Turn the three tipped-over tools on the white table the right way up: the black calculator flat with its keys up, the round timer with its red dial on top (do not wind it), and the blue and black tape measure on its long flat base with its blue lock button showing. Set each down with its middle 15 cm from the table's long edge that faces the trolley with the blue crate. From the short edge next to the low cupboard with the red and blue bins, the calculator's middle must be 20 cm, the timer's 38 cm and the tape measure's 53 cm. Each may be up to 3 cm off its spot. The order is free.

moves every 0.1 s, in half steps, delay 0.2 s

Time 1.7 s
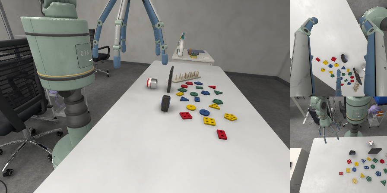C527 R492521352500600500525500597182t500400692i595469692m559581692r441581692l405469692e461417385

hold
Rt500498499i502499499m501502499r499502499l498499499
Rt500490494i510497495m506508495r494508495l490497495
Rt500480487i519494489m512516489r488516489l481494489
Rt500477483i523493485m514519485r486519485l477493485
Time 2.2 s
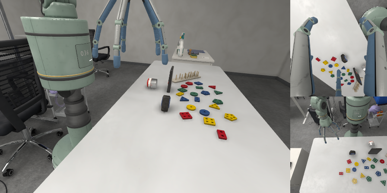C527 R492521352500600500525500597182t500396690i598468690m561583690r439583690l402468690e461417385

Rt500481486i517494487m511515487r489515487l483494487
Rt500492493
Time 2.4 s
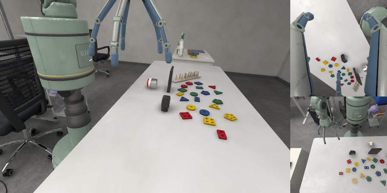C527 R492521352500600500525500597182t500380679i613463682m569596681r431596681l387463682e461417385

hold
hold
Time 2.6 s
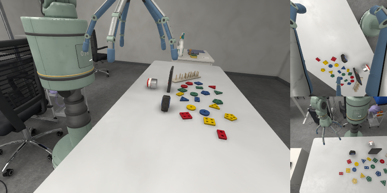C527 R492521352500600500525500597182t500371672i621461675m575603675r425603675l379461675e461417385

Rt500504503i499500500m500499500r500499500l501500500
R501500504500506500500t500505503i497501502m498498502r502498502l503501502
R502504513500514500500t500510505i488504506m493490506r507490506l512504506
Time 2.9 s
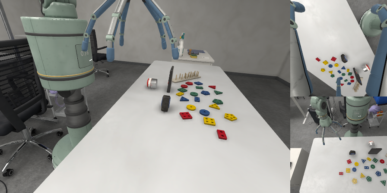C527 R492521352500600500525500597182t500373672i620461675m574603675r426603675l380461675e461417385

R505508535499524498500t500505504i495502502m497496502r503496502l505502502
R507514560499532496500t500505505i495502503m497496503r503496503l505502503
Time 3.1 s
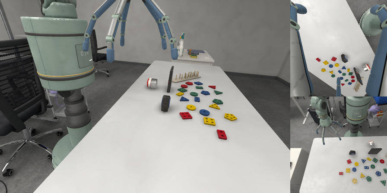C527 R492521353500600500530500595182t500378675i616462677m572599677r428599677l384462677e461417386

R508522594501540497500t500507507i498501502m498497503r502497503l502501502
R513528615501546497500t500509508i494502506m496494506r504494506l506502506
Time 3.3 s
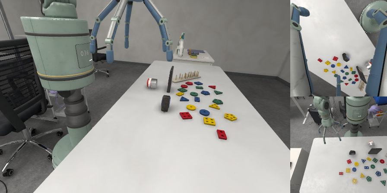C527 R493523359501600499541500591182t500381678i612464679m570597678r430597678l388464679e461415389

R516530627502548496500t500510507i491503508m493491508r507491508l509503508
R513532629502546496500t500510507i490503508m493490508r507490508l510503508
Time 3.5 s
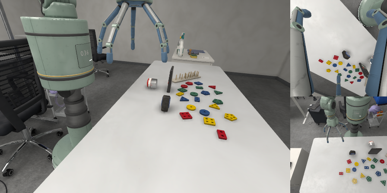C527 R495526371502600499555500583182t500387684i610464681m568593682r432593682l390464681e462413397

R515532628502544496500t500509505i489504507m493490507r507490507l511504507
R513534629502542496500t500507502i486505505m492489505r508489505l514505505
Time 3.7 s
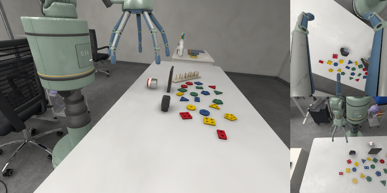C527 R496529385504600498569499573182t500394688i603466687m563587687r436587687l396466687e464411406

R515534628504542495500t500497498i497501502m500499501r500499501l503501502
R516532627504542495500t500500501i496501501m499498501r501498501l504501501
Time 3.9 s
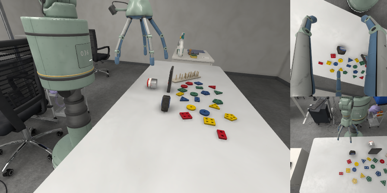C527 R497533398505600498579498561182t500399691i596469691m559581691r441581691l404469691e468412416

R515532628505542497500t500506502i495501500m497496500r503496500l505502500
R516534627504540495500t500512502i492503500m494492501r506492501l508503500
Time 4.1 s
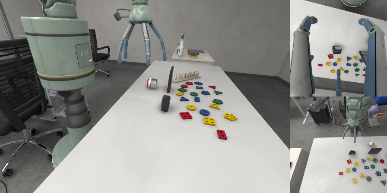C527 R499536412506600498588496548182t500396689i595469691m559582691r441582691l405469691e470413427

R514536626504542495500t500512500i490503500m493491500r507490500l510503500
R516536627504542495500t500509500i495502500m497496500r503496500l505502500
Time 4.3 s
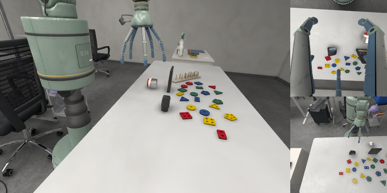C527 R501540425507600497594494534175t500405692i588471692m555575692r445575692l412471692e473415439

R515536628507544495500t500507500i492503500m495494500r505494500l508503500
R514536624507546495500t500506500m496495500r504495500
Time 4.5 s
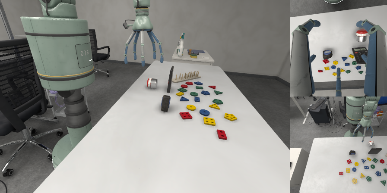C527 R502544439508600496598492519163t500412692i583473692m551571692r449570692l417473692e475418451

R513534607505544494500t500507500i490503500m494491500r507491500l510503500e504534599
R509532588505538494500t500507500i496501500m498497500r502497500l504501500e499532580
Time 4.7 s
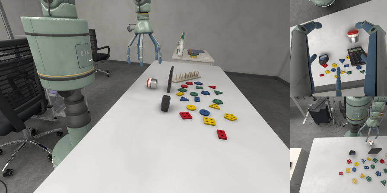C527 R504548452509599496600491502154t500416692i579474692m549567692r451567692l421474692e476421463

R505526557507530495500t500507500i496501500m498497500r502497500l504501500
R503518532505524497500t500499500i495502500m497496500r503496500l505502500
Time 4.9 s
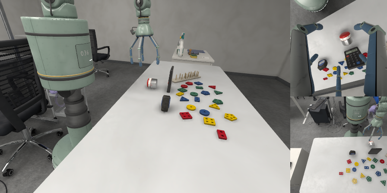C527 R505551461511599496598488487144t500421692i574476692m546563692r454563692l426476692e476425473

R502510513t500512501i474508500m484478500r516478500l526508500
R502502506502504499500t500500499i498501500m499498500r501498500l502501500
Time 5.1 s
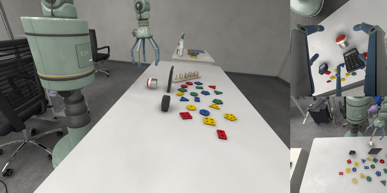C527 R505553465512599496597488478140t500423692i572477692m545562692r455562692l428477692e476427476

Rt500507500i494502500m496495500r504495500l506502500
Rt500496499i513496499m507510499r492511499l487496499
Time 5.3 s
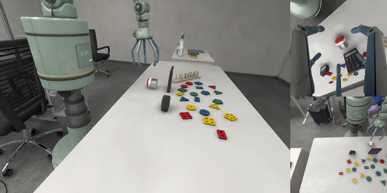C527 R505554466512599496596488476116t500430692i558481692m536550692r464549692l442481692e476428477

R500502500
R500510500e501510497
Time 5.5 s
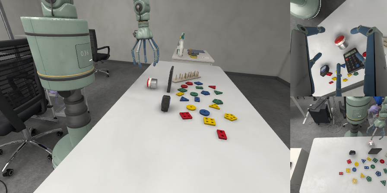C527 R505554466512599497596487476124t500429692i563479692m539554692r461554692l437479692e476427476

R500524500e500524500
R499540498m501501500e502540499
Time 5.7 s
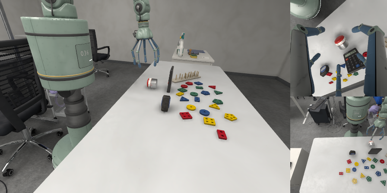C527 R505555466512599497596487476135t500426691i570477691m543559691r457560691l430477691e476428476

R499550498e505550497
R500554500e505552497
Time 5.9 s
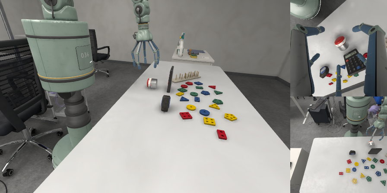C527 R505559466512599497596488476135t500426691i570477691m543559691r456560691l430477691e477432476

R501550502e503550501
R502544499e500544500
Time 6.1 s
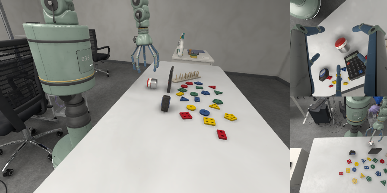C527 R505565466512599497596488476136t500426691i570477691m543560691r456560691l430477691e477438476

R502540499e498540501
R500530500e496532501
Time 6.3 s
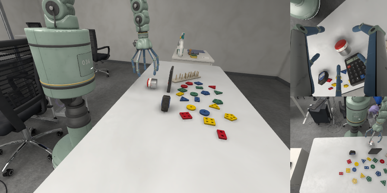C527 R505570466512599497596488476136t500426691i570477691m543560691r456560691l430477691e477443476

R500516500e494518502
Re497506502
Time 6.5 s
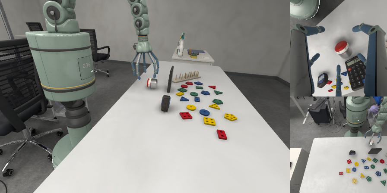C527 R505573466512599497596487476136t500426691i570477691m543560691r456560691l430477691e477446476

hold
hold
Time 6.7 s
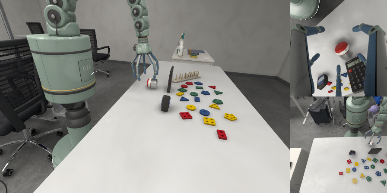C527 R505573466512599497596487476136t500426691i570477691m543560691r456560691l430477691e476447476

hold
R498516501500502500500
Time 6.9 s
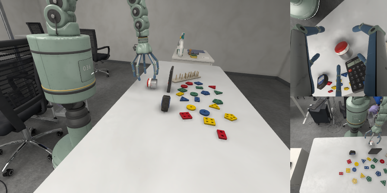C527 R505573466512599497596487476136t500426691i570477691m543560691r456560691l430477691e476447476

R497530499
R499542498500502500500
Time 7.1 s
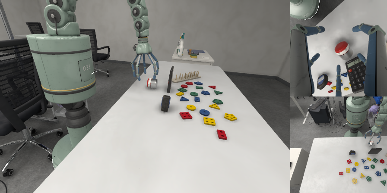C527 R505575466512599497596487475136t500426691i570477691m543560691r456560691l430477691e477448476

R499546498t500504500i497501500m498497500r502497500l504501500
R498540501i495502501m497496501r503496501l505502501
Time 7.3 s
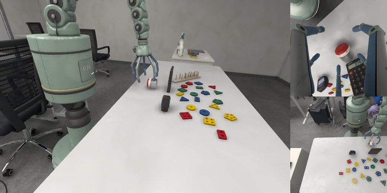C527 R505579466512599497596487475136t500426691i570477691m543560691r456560691l430477691e479451475

R501528502t500509501i488504501m493490501r507490501l512504501
R502516499t500503500i496501500m498497500r502497500l504501500
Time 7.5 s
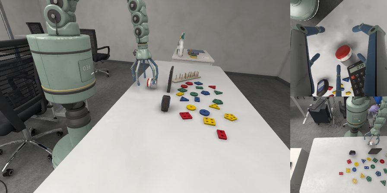C527 R505583466512599497596488474130t500429691i568478691m542558691r458558691l433478691e481455475

R500508500t500504500i495502499m497496499r503496499l505502499
R500504500t500506500i493502500m496494500r504494500l507502500
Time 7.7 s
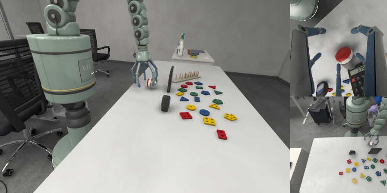C527 R505585466512599497596488474118t500433692i561480692m538552692r462553692l439480692e482457474

Rt500509500i490503500m493491500r507491500l510503500
Rt500509500i495502500m497496500r500499500l505502500
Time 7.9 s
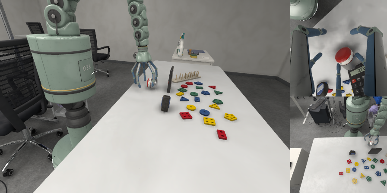C527 R505586466512599497596487474115t500435692i559481691m537551691r463551691l441481691e482457474

Rt500507500i496501500m501501500l504501500
Rt500498500i495502500m496494500r504494500l505502500
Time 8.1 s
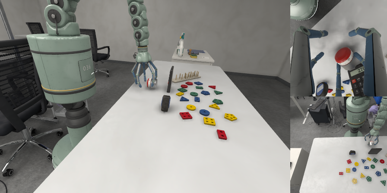C527 R505586466512599497596487474107t500442692i554483691m535548692r464549692l447483691e482457474

Rt500503500i486505499m490486499r511485499l514505499
R500494500t500510499i478507497m484478497r516477498l522507497
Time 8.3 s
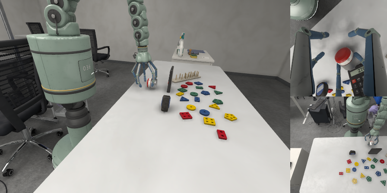C527 R505586466512599497596487474106t500444692i552483692m535549692r464550691l448483692e482457474

R498488501t500512499i481506497m484479497r516478497l519506497
R500478500t500498500i512496501m498497500r503496500l488496501
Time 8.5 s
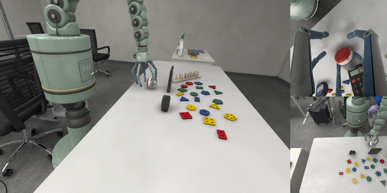C527 R505585466512599497596488474100t500448691i540487690m534546692r465548692l461487690e482457474

R500470500r503495500
R502464499r504494500
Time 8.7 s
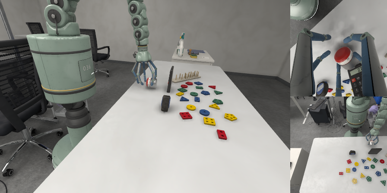C527 R505583466512599497596488474097t500452691i534489690m534546692r465548692l466489690e481455474

R502462499m496494499r505493499
R500468500i501500500m495493499r506492499
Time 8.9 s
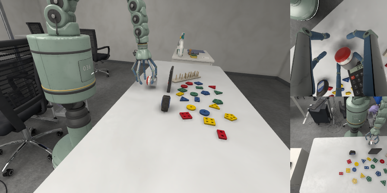C527 R505580466512599497596488474102t500446691i550484691m535548692r465548692l450484691e480452475

R498478501
R500488500m494492499r506491499
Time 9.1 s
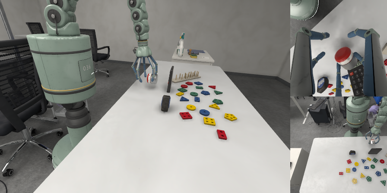C527 R505576466512599497596487475102t500446691i551483691m535548692r465547692l449483691e478449475

Rm493491499r507490499
Rm493490499
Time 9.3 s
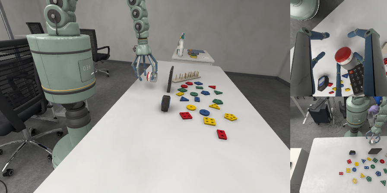C527 R505575466512599497596488474102t500446691i551483691m535548692r466547692l449483691e477448476

Rm492489499r508489499
R500498500
R499492496494494502500m491488498r509488498
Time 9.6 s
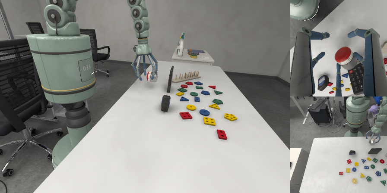C527 R505575466512599497596488474102t500446691i551483691m535548692r466547692l449483691e477448476

R498486487486486505500m491487498
R495482475477476509500m490487498r510487498
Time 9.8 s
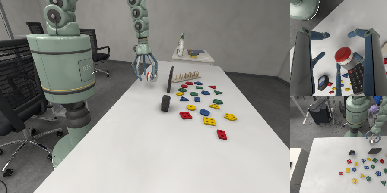C527 R505574465511599495596488476101t500446691i551483691m534547691r466547692l449483691e477448477

R492480460471470510500m490486498
R488478443467468515500r510486498
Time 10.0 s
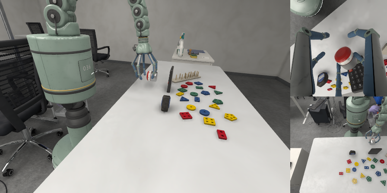C527 R504572462509599489598489485101t500446691i551483691m534547691r466547691l449483691e474449482

R484478431465466519500m489485498r511485498
R484480424464464522500m489484498
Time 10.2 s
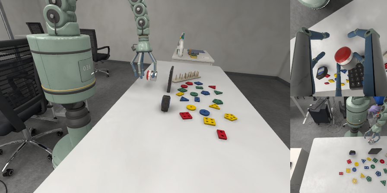C527 R503570456506597478600493498101t500446691i551483691m534547691r466547691l449483691e471450486

R485482421465466524500m488484498r512484498
R485482418466468525500m488483498
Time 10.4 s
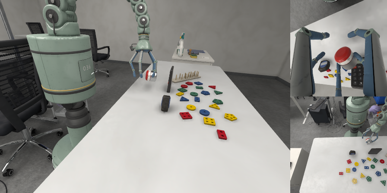C527 R501568447502594466599502512101t500446691i551483691m534547691r466547691l449483691e470453488

R485482418469468529500m487483498r513483498e519512489
R487484417468468531500m487482498r513482498e534512482
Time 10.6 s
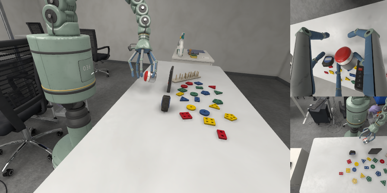C527 R500566438498589455597513522101t500446691i551483691m534547691r466547691l449483691e469456488

R489486416469470533500m486481498e533520480
R491486416469472533500r514481498e527528479
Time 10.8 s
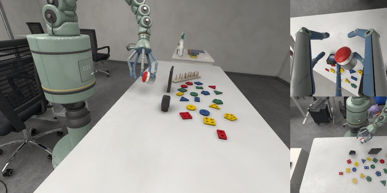C527 R498564428494583445591527531101t500446691i551483691m534547691r466546691l449483691e473457486

R490488417469472536500m485480498e527538479
R494490417470474537500e530542473
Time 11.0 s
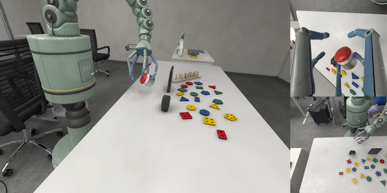C527 R496562419491576435583542536101t500446691i551483691m534547691r466546691l449483691e476460484

R491494416471476539500m484478497r514480497e531548467
R495496414472478541500e530554458
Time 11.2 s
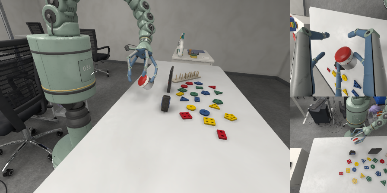C527 R496560409487566426573557539100t500446691i551483691m534547692r467546692l449483691e480464481

R493500415473480542500m483477497r515479497
R497506415473482542500
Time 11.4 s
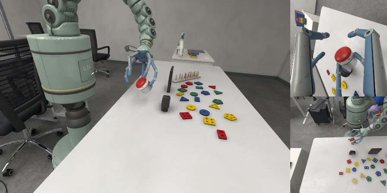C527 R495559400484556419560571537100t500446691i551483691m534547692r467546692l449483691e483470476

R496512416474484544500m483476496
R495518414476488546500m482476496r516478496
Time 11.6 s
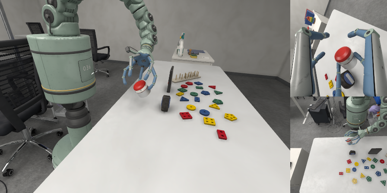C527 R494559390481545413545583533100t500446691i551483691m534547692r466546692l449483691e486477469

R495526414476490546500m482475496
R496540413479492543500r517477496
